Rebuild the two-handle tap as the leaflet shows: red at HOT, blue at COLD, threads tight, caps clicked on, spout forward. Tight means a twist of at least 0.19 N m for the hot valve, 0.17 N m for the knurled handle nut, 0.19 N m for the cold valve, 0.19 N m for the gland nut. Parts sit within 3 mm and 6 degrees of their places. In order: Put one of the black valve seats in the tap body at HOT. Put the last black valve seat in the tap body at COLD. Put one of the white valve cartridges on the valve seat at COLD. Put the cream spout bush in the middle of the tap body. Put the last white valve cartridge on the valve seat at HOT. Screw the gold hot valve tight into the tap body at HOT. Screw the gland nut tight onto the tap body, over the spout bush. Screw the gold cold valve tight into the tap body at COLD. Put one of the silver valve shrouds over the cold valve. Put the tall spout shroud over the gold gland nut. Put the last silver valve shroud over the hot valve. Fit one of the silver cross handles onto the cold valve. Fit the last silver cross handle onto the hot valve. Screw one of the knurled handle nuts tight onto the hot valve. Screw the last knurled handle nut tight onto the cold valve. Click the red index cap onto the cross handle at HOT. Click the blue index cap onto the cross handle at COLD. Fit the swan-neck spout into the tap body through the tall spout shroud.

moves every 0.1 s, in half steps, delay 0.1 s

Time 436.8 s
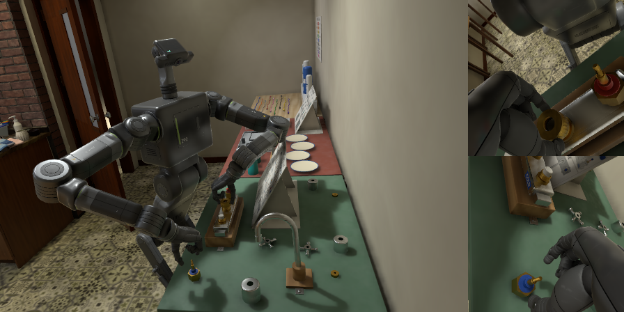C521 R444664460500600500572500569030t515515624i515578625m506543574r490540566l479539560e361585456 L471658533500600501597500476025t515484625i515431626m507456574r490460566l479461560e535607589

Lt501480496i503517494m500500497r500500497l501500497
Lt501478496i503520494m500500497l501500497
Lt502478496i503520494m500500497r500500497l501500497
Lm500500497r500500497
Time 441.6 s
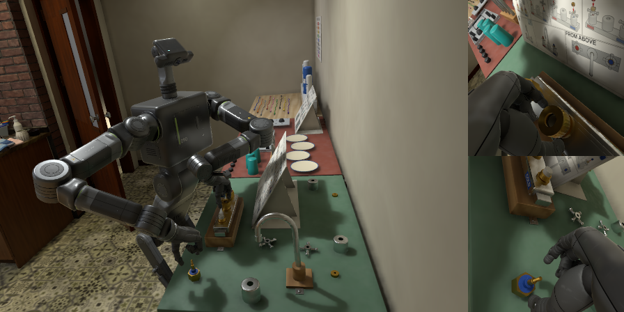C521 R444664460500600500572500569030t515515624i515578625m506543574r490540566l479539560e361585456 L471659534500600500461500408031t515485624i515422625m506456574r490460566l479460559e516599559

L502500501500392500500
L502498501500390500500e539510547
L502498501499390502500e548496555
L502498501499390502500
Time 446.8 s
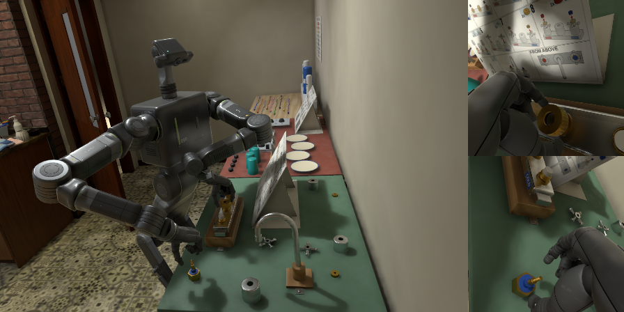C521 R444664460500600500572500569030t515515624i515578625m506543574r490540566l479539560e361585456 L472659534500600500428500431031t515485624i515421625m506456574r490460566l478461559e515596557

L502498501500390500500
L502500501500390500500
L502500501500392500500
L502498501499392502500
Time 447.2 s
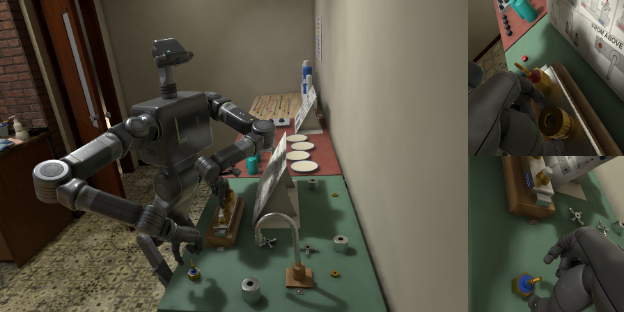C521 R444664460500600500572500569030t515515624i515578625m506543574r490540566l479539560e361585456 L472659533500600500500500400031t515485624i515421625m506456574r490460566l478461560e519603564

L502498501499390502500e545500552
L502500501500390500500
L502498501500390500500t501498500i500502500
L500498503499390502500t501495500i500505500
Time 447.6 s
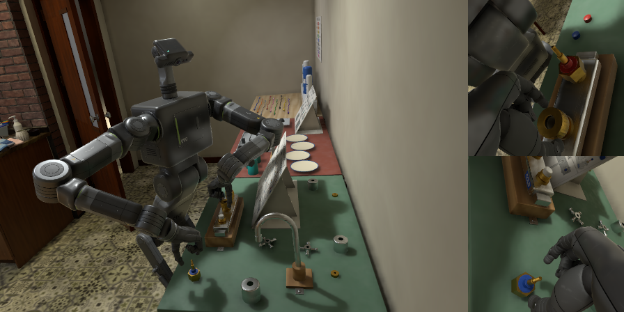C521 R444664460500600500572500569030t515515624i515578625m506543574r490540566l479539560e361585456 L472659533500600501572500431030t515484624i515422625m506456574r490460566l478461560e529605577

L500498503497394500500t500495500
L500498503500426500500t500500501i500505500
L499498504499468502500t500501500i500505500
Lt500502500i499505500
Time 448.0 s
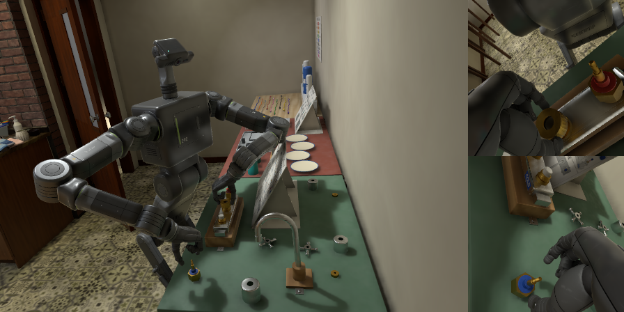C521 R445664460500600500572500569030t515515624i515578625m506543574r490540566l479539560e361585456 L472659533500600501597500476026t515482625i515427626m506456574r490460566l478461560e534607589

L499500502i499505500
Li500506500
Li500504500
L503500503500502500500t501492499i501507498m500500499
L503500503500536500500t501484498i502514496m500500497r500500497l501500497
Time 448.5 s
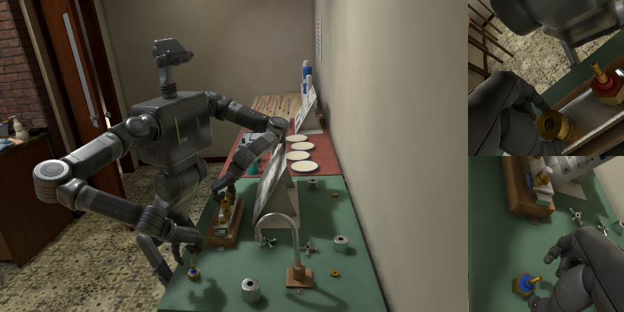C521 R444664460500600500572500569030t515515624i515578625m506543574r490540566l479539560e361585456 L471659533499600500597501476025t515484624i515432626m506456574r490460566l478461560e534608590

L502500501498580499500t501478496i503521493
L499498502498604499500t501481496m500500497r500500497
L499498502501608498500t501480496i504522493m500500497r500500497l501500498
L499498502501610498500m500500497l501500498
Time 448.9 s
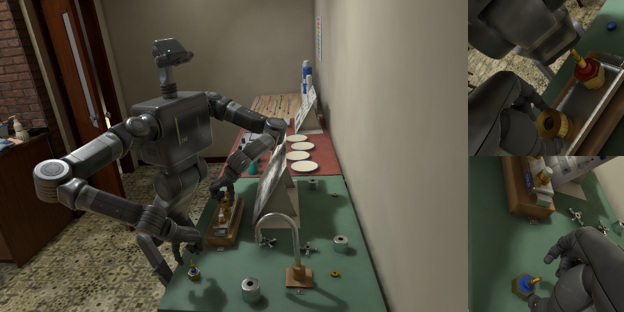C521 R444664460500600500572500569030t515515624i515578625m506543574r490540566l479539560e361585456 L472659533500600499576500435022t516481624i515432625m506456571r490460563l479461557e530605578

L499498502500612500500m500500497r500500497l500500498
L499500502500612500500t499480495m500500497r500500497l500500498
L499500502498612499500e456488449
L497498500498612499500m500500497r500499497l500499498e463496463
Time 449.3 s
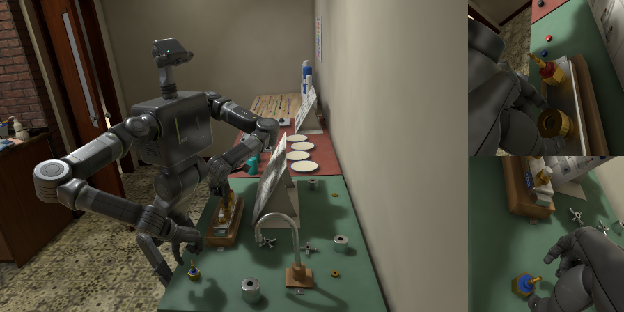C521 R444664460500600500572500569030t515515624i515578625m506543574r490540566l479539560e361585456 L472659534500600500506500400022t517481624i516432626m506456567r490460560l479461554e520600564

L497498500500612500500
L496498502500612500500
L496500502499612502500t498482496m500499498r499499499l500499499e488466480
L494500501499612502500e495480491
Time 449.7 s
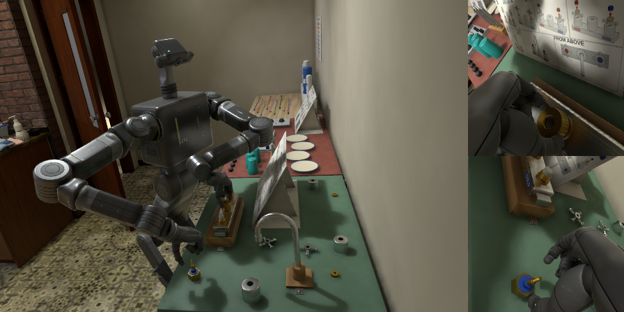C521 R445664460500600500572500569030t515515624i515578625m506543574r490540566l479539560e361585456 L473659534500600500433501426021t517480624i516431626m507456564r490459557l479460552e515597557

L493498502499612502500e509492505
L495500503499612502500r500498499l500499499e522506520
L495500503499614502500e534518538
L493500505499612502500e544524554
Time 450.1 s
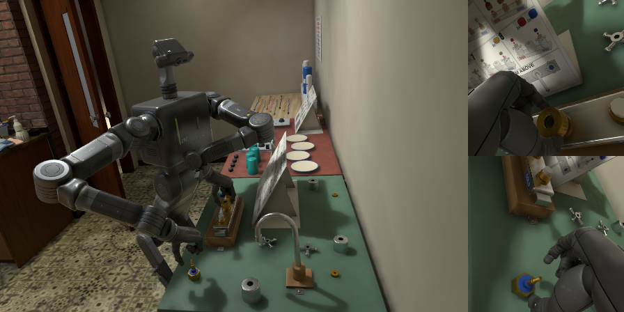C521 R445664460500600500572500569030t515515624i515578625m506543574r490540566l479539560e361585456 L473660533501600501400500507021t516479624i516431626m507455563r490457556l478458551e519595561

L493500505499614502500e554490557
L493498505499612502500e561452558
L493498505500614503500e564432567
L494500508500614503500e565458594
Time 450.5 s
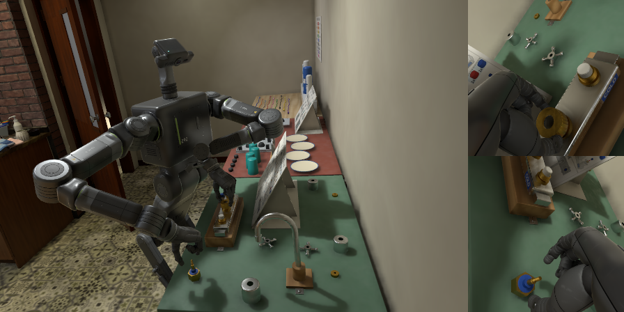C521 R445664460500600500572500569030t515515624i515578625m506543574r490540566l479539560e361585456 L473660533501600500436501577021t515479624i516431626m507455563r490457556l478458551e531588573

L494498508500610503500t500485497i502520495e561474606
L495498509499576504500t500494499i501509498
L497498507499530504500t500501500i501500500
L497498507500472503500t500502500i501500500
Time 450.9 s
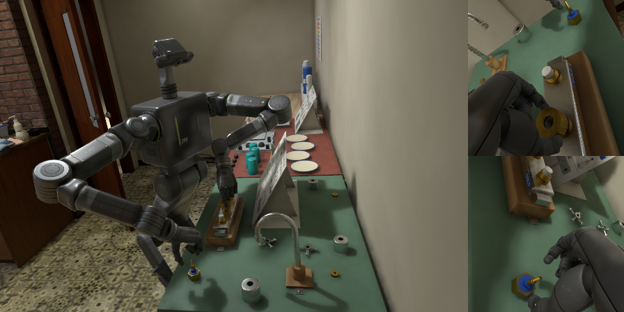C521 R445664460500600500572500569030t515515624i515578625m506543574r490540566l479539560e361585456 L473660533501600500492500600022t515479624i515430626m507455563r490457556l478458551e539584586

L496498505500422503500t500503500i501500500
L496500505499396502500t500503500i500500499
L498500506499388502500t500505500i500497499m500500501e435576421
L498498506500386500500i499494499m500501505r500501502l500501501e431542413
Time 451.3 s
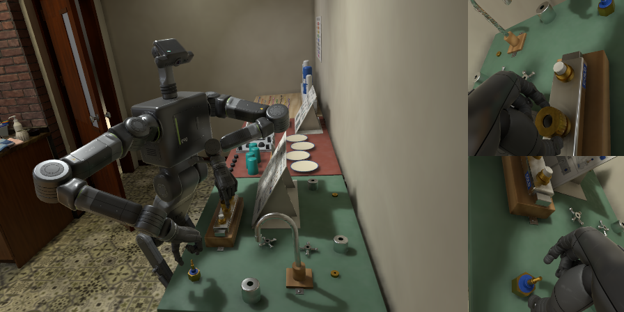C521 R444664460500600500572500569030t515515624i515578625m506543574r490540566l479539560e361585456 L472660533500600500451500587026t515482624i516426626m507455563r490457556l478458551e534595579

L497498503500388500500t500502500m500502507r500502506l501502505e431510413
L496498502500388500500m500502508r500502504l500502504e434476416
L499498502500388500500i500501500m500500506r500502506l501502506e446458430
L499496502500386500500m500499504r500501505e456466449
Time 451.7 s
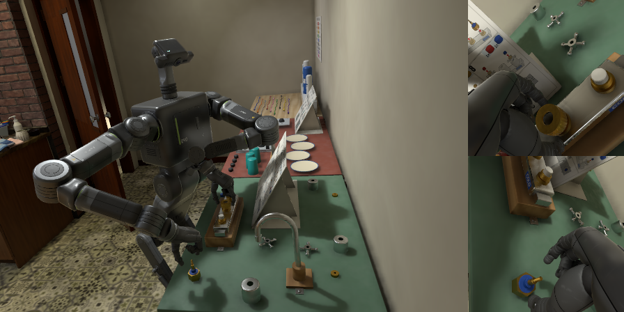C521 R444664460500600500572500569030t515515624i515578625m506543574r490540566l479539560e361585456 L472660534500600500401500516031t515485624i515420625m507457571r490459561l478460555e518596560

L499498502500388500500l501500504e471490472
L500498503500388500500r500500502e486506489
L500498503500388500500r500500501l500500501
L502498501502390501500
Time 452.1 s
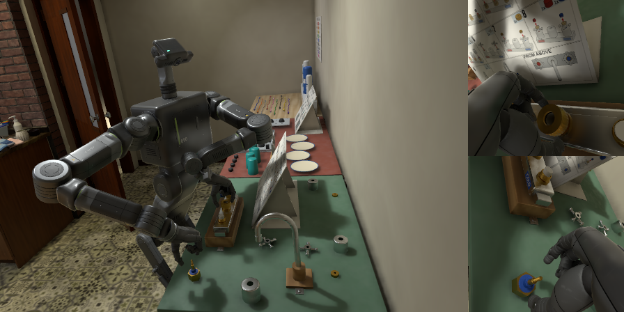C521 R444665460500600500572500569030t515515624i515578625m506543574r490540566l479539560e361585456 L472660534500600499415500447031t515485624i515422625m506456574r490460565l479461559e514595556

L502498501502390501500
L502500501500390500500
L500500500500390500500
L502500501499390502500
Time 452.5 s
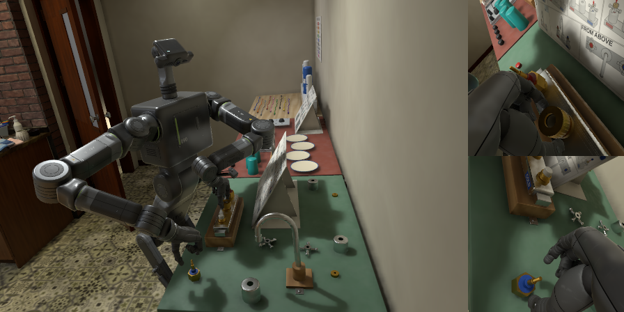C521 R444664460500600500572500569030t515515624i515578625m506543574r490540566l479539560e361585456 L472659534500600500479500402031t515485624i515422625m506456574r490460566l479461560e517602561

L500498503500390500500e545500552
L500498503500390500500
L502498501498390499500t500498500i500501500
L502500501497390500500t500495500i500505500
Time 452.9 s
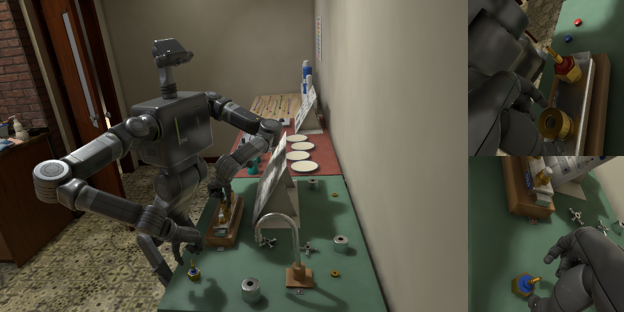C521 R444664460500600500572500569030t515515624i515578625m506543574r490540566l479539560e361585456 L472660533500600501565500424031t515485624i515422625m506456574r490460566l479461560e529605576

L500498503499394502500
L500498503499426502500t500496500i500504500
L500498503499468502500t500501500i500504500
Li500504500
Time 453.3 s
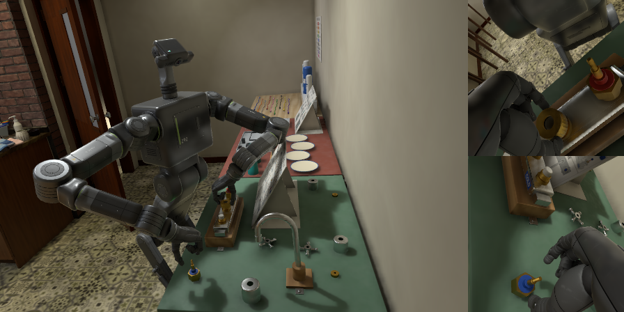C521 R445664460500600500572500569030t515515624i515578625m506543574r490540566l479539560e361585456 L472659533500600501597500476025t514482624i515427625m507456574r490460566l479461560e534608589

Li500504500
Li500504500
Lt501498500i500501500
L500500503498504499500t501489499i501508498m500500499r500500499l500500499
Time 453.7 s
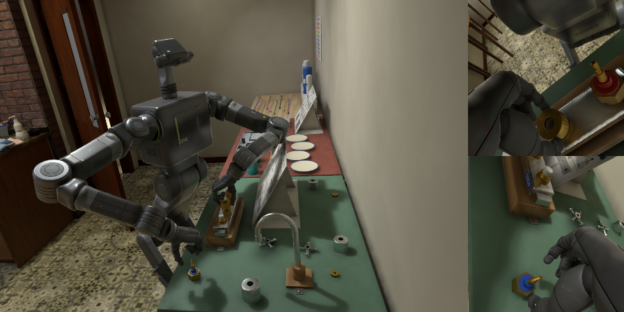C521 R444664460500600500572500569030t515515624i515578625m506543574r490540566l479539560e361585456 L472659533500600500597501477025t514484624i515430625m507456574r490460566l479461560e534608590

L500500503498536499500t502482497i502515496m500500497r500500497l501500497
L500500503500578500500t502479496i503519495
L499500502500604500500i502518495m500500497r500500497l501499497
L499498502500612500500t500480496i502519495m500500497r500500497l501499497
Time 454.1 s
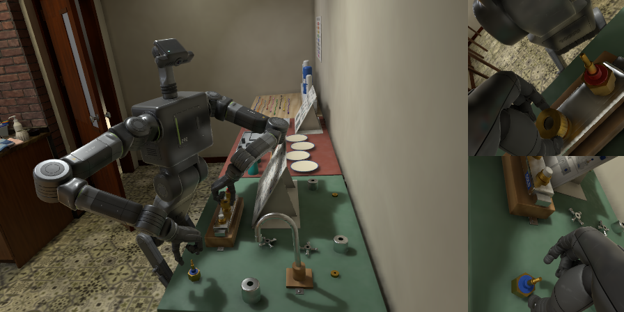C521 R444664460500600500572500569030t515515624i515578625m506543574r490540566l479539560e361585456 L472660533500600500588500452022t515481624i516431625m507456571r490460563l479461557e532607583

L499498502500610500500m500500497
L497500503500610500500m500500497r500500497l500500498
L497500503498610499500
L496500502498612499500i503520494m500500497r500499497l500500498e455488448
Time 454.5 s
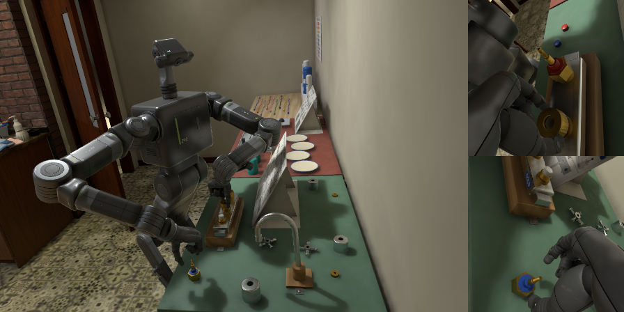C521 R444664460500600500572500569030t515515624i515578625m506543574r490540566l479539560e361585456 L472660534499600500527500404021t517480624i515431625m507456568r490460560l479460554e523602567

L496500502500612500500e460496460
L496498502500612500500t497481495m500500497l500499498
L496500502498610499500
L496500502498610499500m500499498r499499499l500499499e486468479
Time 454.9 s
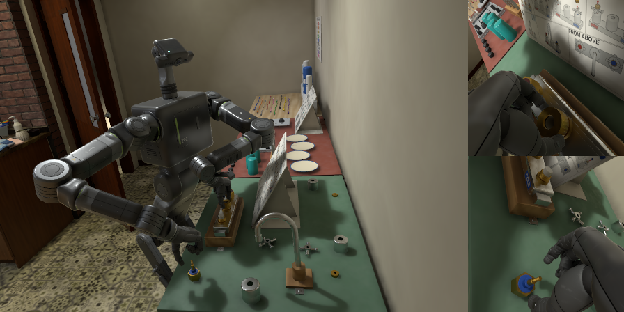C521 R445664460500600500572500569030t515515624i515578625m506543574r490540566l479539560e361585456 L472660534500600500440500420021t517479624i515430625m507456564r490459557l479460552e515597557

L495500503500612500500e496482492
L495500503499612502500e509496508
L496500505499612502500t496483496r500498499l500499500e522504520
L495500506499614502500e534518538
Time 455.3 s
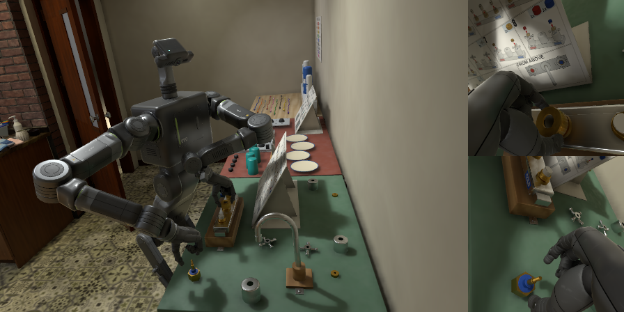C521 R444664460500600500572500569030t515515624i515578625m506543574r490540566l479539560e361585456 L473660533500600500403500477021t517478624i515429625m507455563r490458556l478459551e516594557

L495500506499614502500e547524556
L495500506499612502500e554490557
L495500506499612502500e557454557
L495500506500612503500e561434565
